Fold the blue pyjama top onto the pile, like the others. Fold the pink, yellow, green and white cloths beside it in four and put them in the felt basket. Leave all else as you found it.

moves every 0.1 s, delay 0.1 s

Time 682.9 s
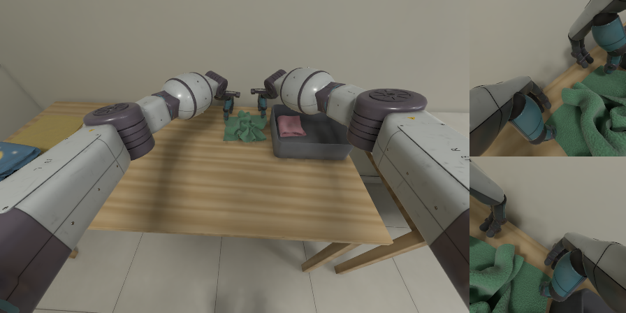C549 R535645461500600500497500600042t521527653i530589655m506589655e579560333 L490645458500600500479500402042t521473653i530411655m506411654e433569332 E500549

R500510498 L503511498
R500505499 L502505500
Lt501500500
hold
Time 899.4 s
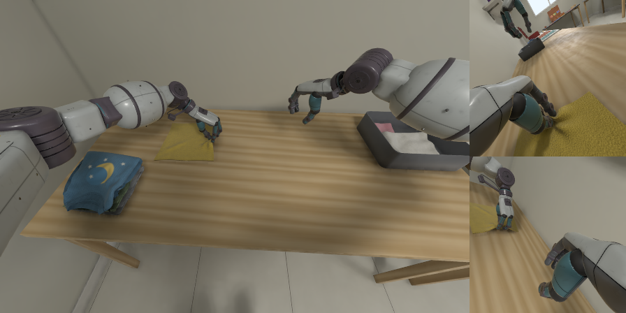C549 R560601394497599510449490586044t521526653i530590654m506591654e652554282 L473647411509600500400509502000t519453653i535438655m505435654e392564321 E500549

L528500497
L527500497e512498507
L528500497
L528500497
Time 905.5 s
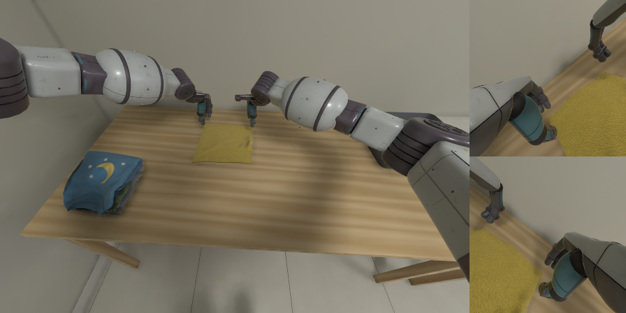C549 R517634428500600500497500600044t521526653i530590654m506591654e604571321 L462634434501600499477499403044t522474653i530410654m506410654e393532324 E500549

R491530515497500500500 L502529514498493501500
R494523511498500500500e482505505 L502523511498495501500
R498511505499500500500 L501512505
R499502501 L501503501
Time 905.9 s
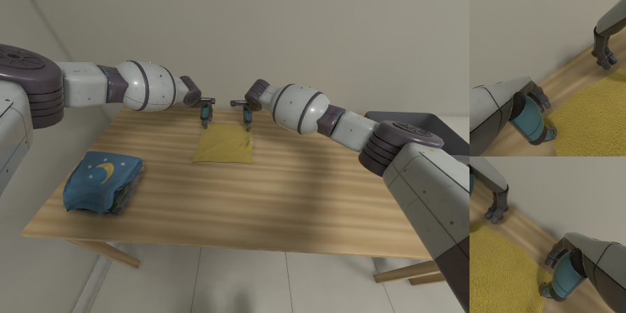C549 R514645433500600495497505600044t521526653i530590654m506591654e593576324 L462645439500600495486495401044t522474653i530410654m506410654e401540328 E500549

hold
hold
R500503501 L500503500
R500505501 L500505501
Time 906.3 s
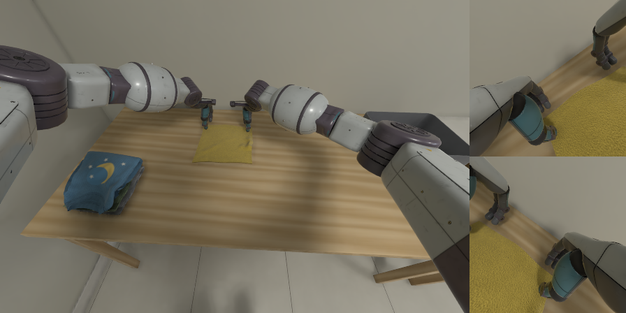C549 R514645434500600496497504600044t521526653i530590654m506591654e592576325 L463646440500600495486495401044t522474653i530410654m506410654e402541329 E500549

R500507501 L500507500
R499508501 L501508500
R499507500 L501507500
R499505500 L500505500
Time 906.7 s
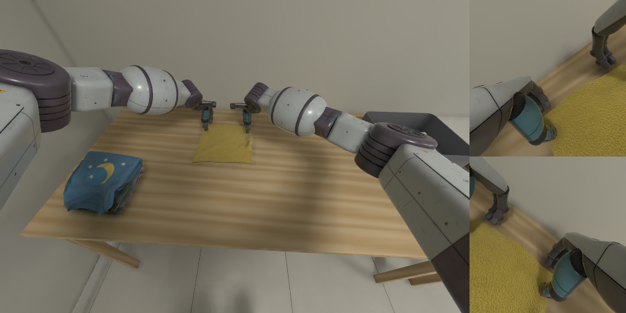C549 R513649434500600496497504600044t521526653i530590654m506591654e591577325 L463649440500600495486495401044t522474653i530410654m506410654e403543329 E500549

R500503501 L500502500
hold
hold
R500500499t500503500i500499500m500499500 L500502499t500498500i500501500m500501500
R500501498t500506500i500496500m500495500 L499502498t500494500i500504500m500505500
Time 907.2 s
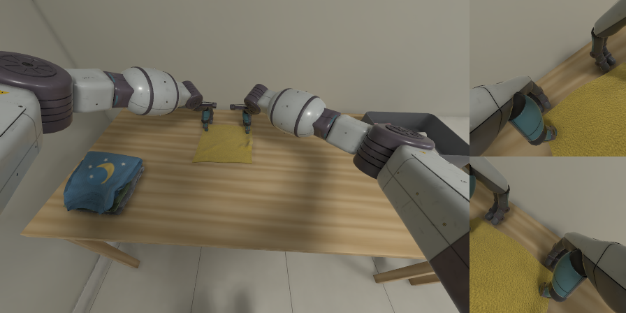C549 R513650435500600496497504600044t521526653i530590654m506591654e590578325 L463649440500600496486496401044t522474653i529410654m506410654e403544329 E500549

R500501498 L499502497
R500501498t500505500i500496500m500495500 L499502497m500504500
R500501498t500504500i500496500m500495500 L500502497t500496500i500504500m500505500
R500501498t500504500i500496500m500495500 L500502498i500504500e501496501
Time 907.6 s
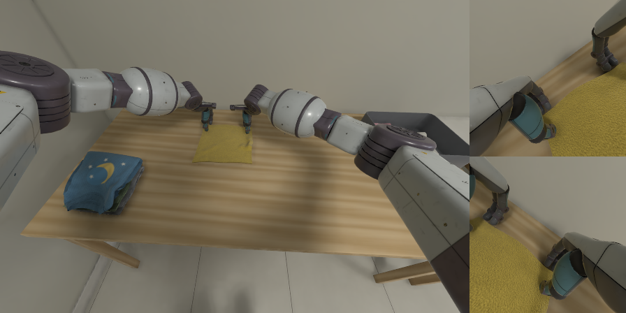C549 R513650434500600496497504600035t521531653i529586654m506586654e591578324 L463649439500600496486496401035t522469653i529413654m506415654e402543329 E500549

R500501498t500504500i500496500m500495500 L500502498t500497500m500505500
R500501498t501504500i500496500m500495500 L500502497t500496500i500504500m500505500
R500501498t501504500i500496500m500495500 L499502497t500496500i500504500
R500501498t501504500i500496500m500495500 L499502497t500496500i500504500m500505500
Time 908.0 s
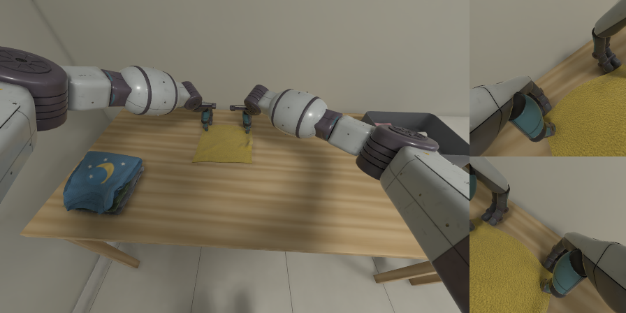C549 R513649432500600496497504600025t521535653i529581654m506580654e592578324 L463649438500600496486496401027t521466653i529417654m506420654e402541329 E500549

R500501498t500504500i500496500m500495500 Lt500496500i500505500m500505500
R500501498t500504500i500495500m500495500 L500502498t500496500i500505500m500505500
R500501498t500505500i500495500m500495500 L499502497t500496500i500505500m500506500
R500502498t500505500i500495500m500495500 Lt500495500i500505500m500506500
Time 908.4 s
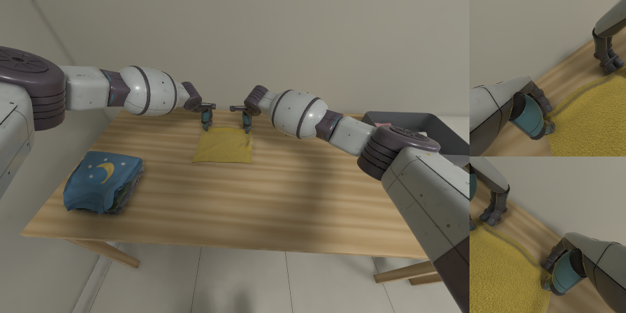C549 R513649431500600496497504600016t521539653i529577655m506574655e593578324 L463649437500600495486495401019t522462653i529421655m506425655e401541328 E500549

R501502498t500505500i500495500m500495500 L499502498t500496500i500505500m500506500
R501502498t501505500i500495500m500495500 L500503497t499495500i500506500m500506499
Rt501505500i500494500m500494500 Lt499495500i500506500m500506500
R500502499t500506500i500494500m500494500 L499502498t499495500i500506500m500506500
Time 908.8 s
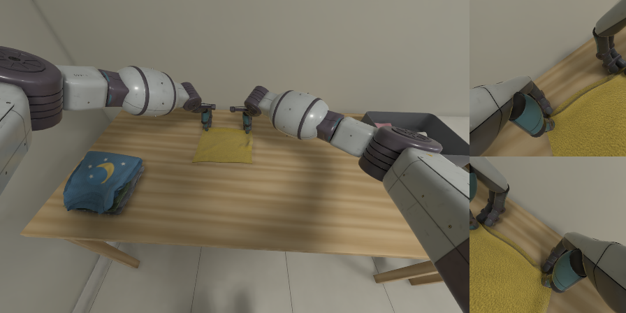C549 R513649430500600496497504600006t521544654i529571655m506569655e594579323 L462649436500600495486495401007t522457653i529427655m506432655e400541328 E500549

Rt500506499i500493499m500493499 Lt500495500i500507500m500506500
Rt500507499i500493499 Lt500494499i500508499m500506498
Rt501508498i500495498m500496498 Lt500497499i500509498m500505498
R500503500t502519494i500488495m500493496 Lt500491497m500506497
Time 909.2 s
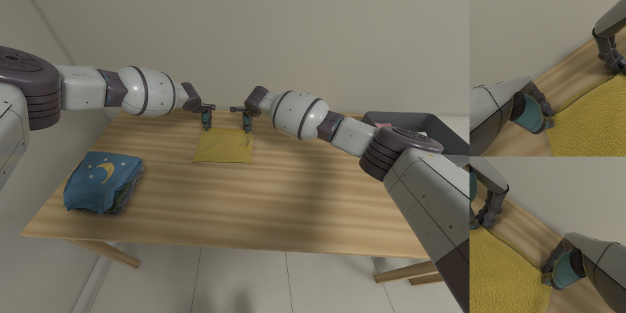C549 R513649430500600496497504600000t521546654i530567655m506564656e594579323 L462649436500600495486496401000t521455654i529432656m506435656e400540328 E500549

Rt503529489i499481492m501489494 Lt502480494i500513495m501509496
Rt504532487i499479491m501488494 Lt503470489i499518492m501512494
L499503500t503469487i499519491
Rt504524489 Lt503473488m501512493
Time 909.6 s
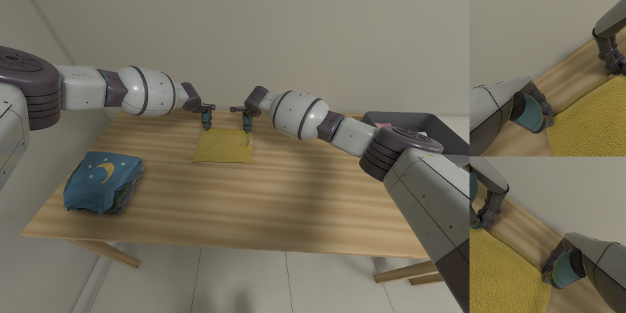C549 R513649430500600496497504600000t521554652i530563654m506560654e594579323 L462649436500600495486495401000t522449653i530438654m505437656e400540328 E500549

hold
hold
R500501500 L498502500501500500500m503511494
R500498499501500500500 L498499500t504474489
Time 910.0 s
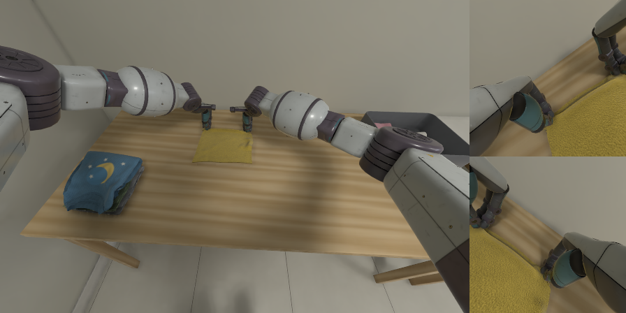C549 R513649430500600496497504600000t521555652i532563654m506558653e594579323 L463649435500600496486496401000t521449653i529438654m504438655e400540328 E500549

R500495499502500500500 L498496499502500500500
R499492498503500500500e507495499 L499493497503500500500
R499490496504500500500 L500491495504500500500
R499489495504500500500 L501490494504500500500
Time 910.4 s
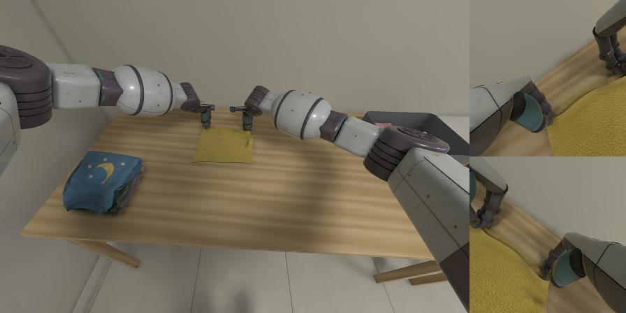C549 R513646429500600499497501600000t521555652i533563654m506558653e596578322 L462646434500600499486499401000t521449653i530437654m506437655e397539326 E500549

R499491494504500500500m501495497 L500491494504500500500
R498492494504500500500 L500492494504500500500e492492496
R498495494503500499500 L501495494503500500500
R499496495502500499500 L501496495502500500500
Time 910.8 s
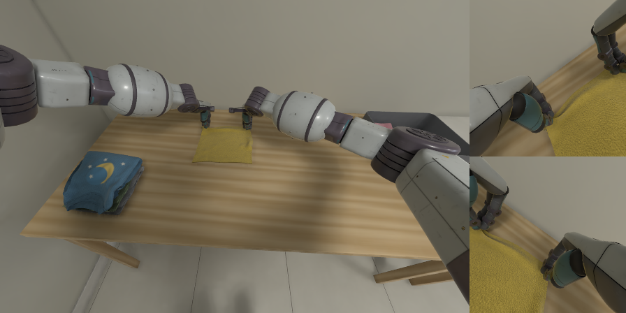C549 R513643427500600505497495600000t521555652i533563654m506558653e600577321 L462643432500600505486505401000t521449653i530437654m506437655e393536325 E500549

R499499497501500500500t502507498i497493498m500503500 L500499496
Ri497493498
Rt501506498i497494497
R500500500t500501499i499497498m500503501
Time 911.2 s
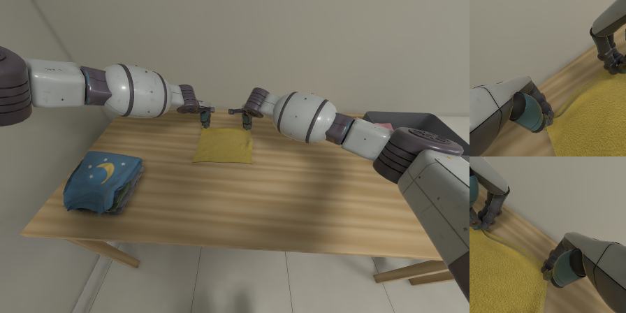C549 R513642426500600507497493600000t521554652i531565656m506560653e601577320 L462642431500600506486506401000t521449653i530437654m506437655e392535324 E500549

Rt500498500i500498499m499504502
Rt500497500i500498499
Rt500498500
R500500501t500496500i500502500m499505501
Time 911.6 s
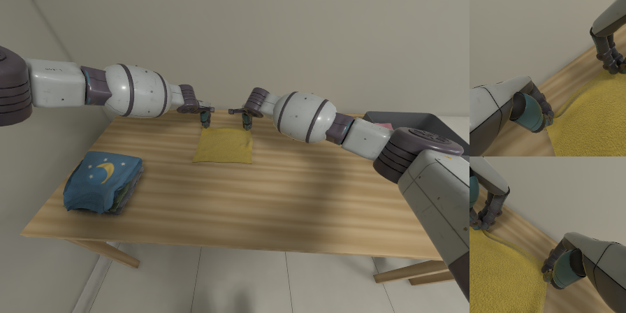C549 R513642426500600507497493600000t520552652i531565655m505563655e601577320 L462642431500600506486506401000t521449653i530437654m506437655e392535324 E500549

R500500503499500500500t501486501i501512501m499514502
R500500505498500500500t501478501i500523501m500523500
R501500506498500500500t501477501i500523500m501519500 L500500500
R502501507498500500500t500485500i499515500m501513499
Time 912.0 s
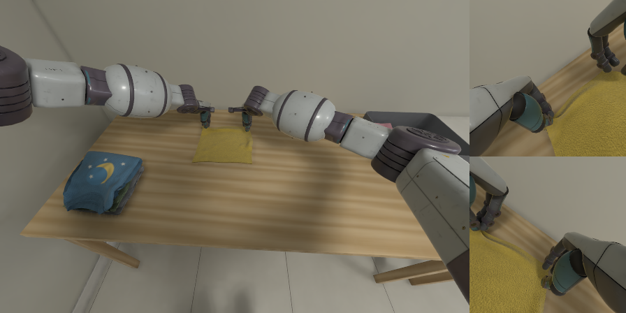C549 R513642427500600505497495600024t521536653i531580656m504581655e600577321 L462642431500600506486506401000t521449653i530437654m506437655e392535324 E500549

R501501507497500500500t500493500
R501501507497500500500t500499500i499501500
R500501506498500500500
R500502506498500500500t501501500i499499499
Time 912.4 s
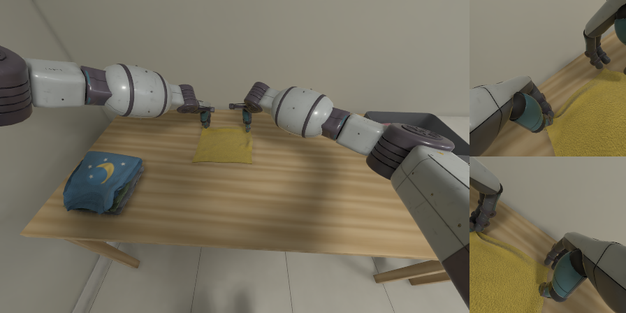C549 R513642430500600501497499600043t521526653i530590655m505589655e597576322 L463642431500600506486506401000t521449653i530437654m506437655e392535324 E500549

R500502506497500501500
R501502506497500501500
R501503505498500500500
R500503505498500500500
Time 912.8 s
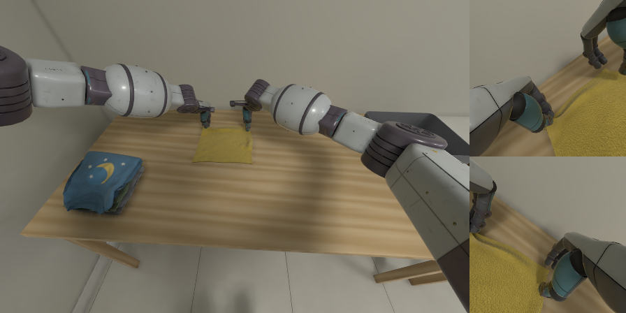C549 R513643432499600497497503600042t521526653i529589654m505589655e594576324 L462642431500600506486506401000t521449653i530437654m506437655e392535324 E500549

R500503505498500500500
R500503504498500500500
R501503503498500500500
hold
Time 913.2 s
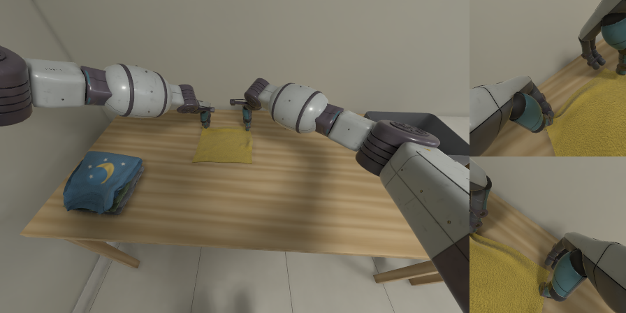C549 R513645434500600494497506600042t521526653i529589654m505589655e591576325 L462642431500600506486506401000t521449653i530437654m506437655e392535324 E500549

hold
R497501501
R494502503
R492503503500499500500e492498504
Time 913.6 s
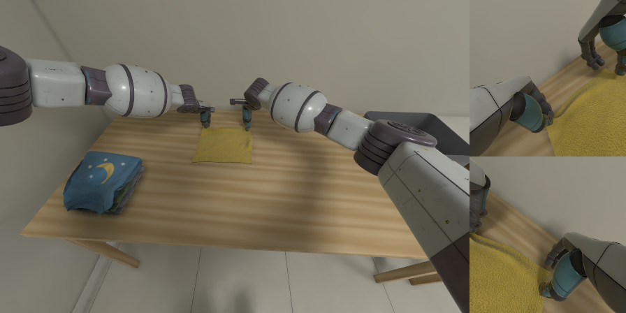C549 R512645435499600493497507600042t521526653i529589654m505589655e590576325 L462642431500600506486506401000t521449653i530437654m506437655e391535324 E500549

R492504503499499499500
R495506502499499499500
R497508501
R500508500 L500500500501500500500
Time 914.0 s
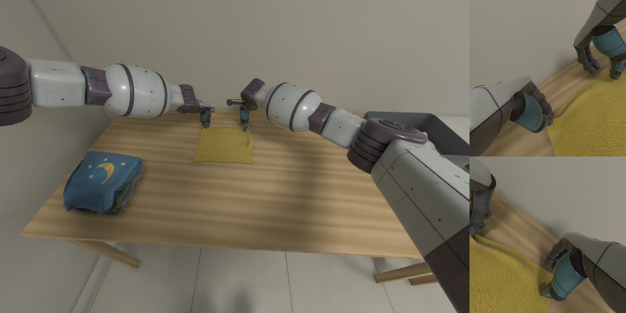C549 R510647436500600492495508600042t521526653i529589654m505589655e586575327 L463642431500600506486506401000t521449653i530437654m506437655e392535324 E500549

R500506500
R501504500
hold
Rm501500499
hold
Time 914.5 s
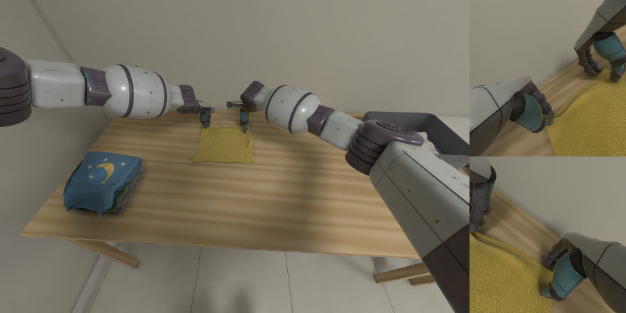C549 R510649436500600492495508600042t521526653i529589654m506589654e586577326 L462642431500600507486507401000t521449653i530437654m506437655e391535324 E500549

Rt500501500i501499500m501498500
R500502499t500504500i500496500m500496500
R500503498
R500503497t500504500i500496500m500495500
R500503497t500504500i500496500m500496500
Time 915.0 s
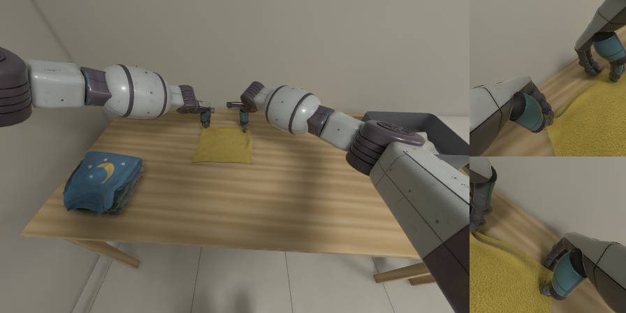C549 R510649435500600493496507600036t522530653i530587654m506585654e586577326 L462642431500600507486507401000t521449653i530437654m506437655e391535324 E500549

R500503497i500496500m500496500
R500503497t500504500i500496500m500496500
R500503497t500504500i500495500m500496500
R500503497m500496500
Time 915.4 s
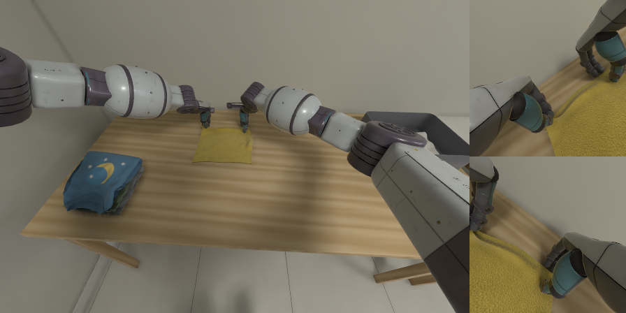C549 R510649435500600493496507600028t522534653i530583655m506580654e587577326 L462642431500600507486507401000t521449653i530437654m506437655e391535324 E500549

R500503496t500504500i500495500m500495500
Rt500504500i500495500m500496500
R500503497t499504500i500495500m500495500
R500503497t499504500i500494500m500495500
